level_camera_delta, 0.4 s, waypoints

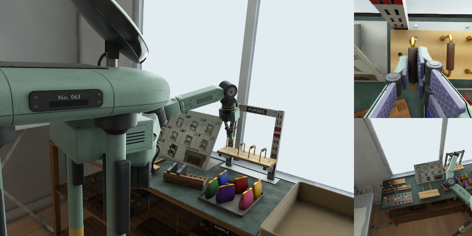R 291 369 1294, 21 94 27, 79 0 -61, 10. Base. Camera 1354, 1 23 97, 100 -6 0

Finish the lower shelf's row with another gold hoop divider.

R507515504499501498490 B500500500
